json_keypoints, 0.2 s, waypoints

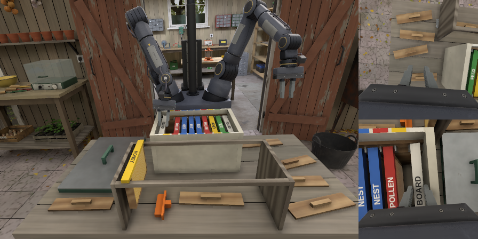R 375 -160 202, 34 -10 -94, 0 -99 11, 27. L 407 409 341, 26 0 -97, 0 -100 0, 27. Base. Camera 1251 -23 639, -90 -6 -43, -4 100 -5
{"right": {"points": [335.0, -147.8, 313.9, 375.3, -136.5, 199.1, 375.3, -183.2, 204.1]}, "left": {"points": [375.6, 408.2, 457.1, 406.8, 384.9, 341.2, 406.7, 432.2, 341.3]}, "base": [0.0, 0.0, 0.000]}

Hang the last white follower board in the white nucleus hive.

{"right": {"points": [334.7, -146.1, 336.5, 375.6, -133.2, 222.0, 375.8, -180.2, 226.5]}, "left": {"points": [375.0, 408.3, 457.5, 406.4, 385.0, 341.6, 406.2, 432.3, 341.7]}, "base": [-0.1, 0.0, 0.000]}
